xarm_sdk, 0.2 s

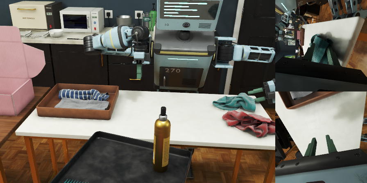R 452 -225 973, 18 0 -98, -98 0 -18, 30. L 337 370 835, -13 -92 -38, 5 38 -93, 39. Base. Camera 1700 -99 1477, -90 -10 -43, -11 99 1
right.set_servo_cartesian([451.8, -224.5, 972.7, -169.8, 0.1, -90.0])
right.set_gripper_position(236)
left.set_servo_cartesian([336.6, 369.9, 834.8, -112.3, 0.0, 172.1])
left.set_gripper_position(302)
base.move(0.0, 0.0, 0.0)

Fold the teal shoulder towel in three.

left.set_servo_cartesian([337.9, 371.7, 837.2, -110.9, 0.1, 172.1])
base.move(0.0, -0.1, 0.0)
